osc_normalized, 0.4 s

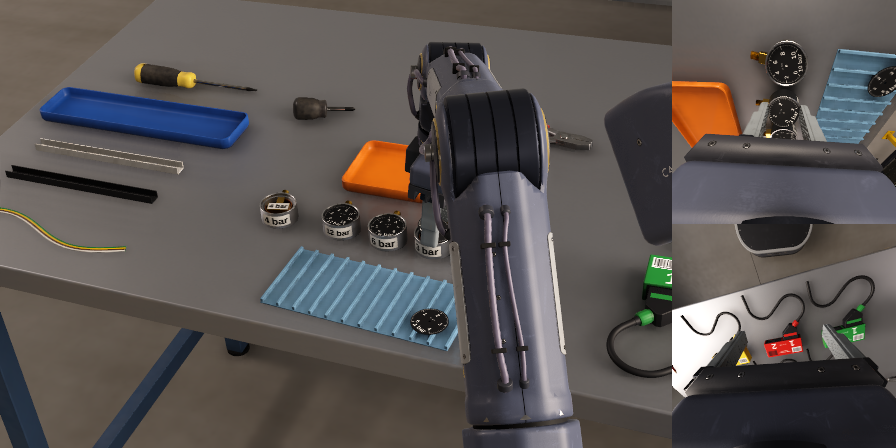R 444 34 192, 0 0 -100, 0 100 0, 110. L 498 524 39, -1 12 -99, -100 -10 0, 44. Camera -485 -27 892, 65 47 -60, 53 -85 -9

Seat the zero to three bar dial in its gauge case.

[0.000, 0.000, 0.000, 0.000, 0.000, 0.000, -1.00, -0.002, 0.000, -0.002, -0.001, 0.002, 0.013, -0.07]
